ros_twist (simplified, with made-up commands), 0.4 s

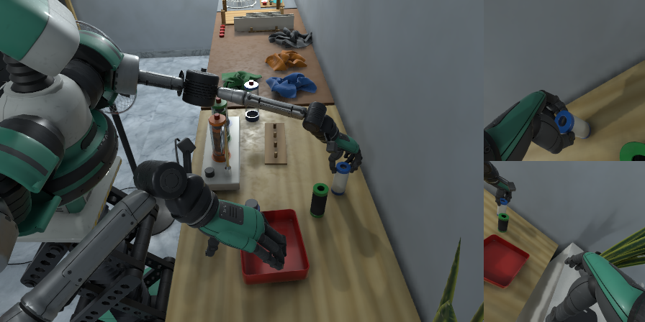R 421 -251 304, 0 0 -100, 100 0 0, 96, tips 15 -12 123, 21 106 124, 4 106 125, -13 107 122, -28 104 102. L 716 163 99, -1 1 -100, -99 -12 1, 37, tips 15 -23 124, 21 -74 125, 3 -74 125, -12 -69 122, -28 -71 109. Base. Camera 440 -583 806, -3 75 -66, 100 0 -4

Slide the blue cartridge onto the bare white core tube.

right_twist: {linear: {x: 0.000, y: 0.000, z: 0.000}, angular: {x: 0.00, y: 0.00, z: 0.00}}
right_gripper: {position: 0.096}
right_thumb: {thumb_x: 0.000, thumb_y: 0.000, thumb_z: 0.000}
right_index: {index_x: 0.000, index_y: 0.000, index_z: 0.000}
right_middle: {middle_x: 0.000, middle_y: 0.000, middle_z: 0.000}
right_ring: {ring_x: 0.000, ring_y: 0.000, ring_z: 0.000}
right_little: {little_x: 0.000, little_y: 0.000, little_z: 0.000}
left_twist: {linear: {x: -0.001, y: 0.002, z: 0.004}, angular: {x: 0.00, y: 0.00, z: 0.00}}
left_gripper: {position: 0.021}
left_thumb: {thumb_x: 0.002, thumb_y: 0.001, thumb_z: 0.002}
left_index: {index_x: 0.000, index_y: 0.000, index_z: 0.000}
left_middle: {middle_x: 0.000, middle_y: 0.000, middle_z: 0.000}
left_ring: {ring_x: 0.000, ring_y: 0.000, ring_z: 0.000}
left_little: {little_x: 0.000, little_y: 0.000, little_z: 0.000}
cmd_vel: {linear: {x: 0.000, y: 0.000}, angular: {z: 0.000}}
